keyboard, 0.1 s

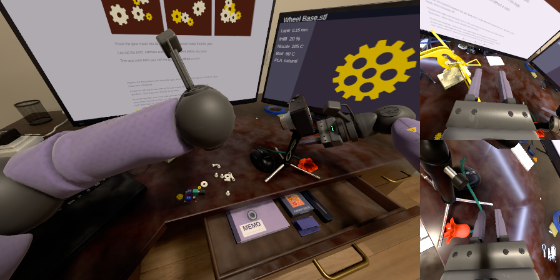R 275 243 357, -69 58 43, 13 -49 86, 17. L -28 106 310, -13 22 97, 95 -27 18, 30. Head -15 34. Camera 317, 0 57 82, 100 0 0

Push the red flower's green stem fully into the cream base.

R> a6 f2 s2 k1 q3 x1
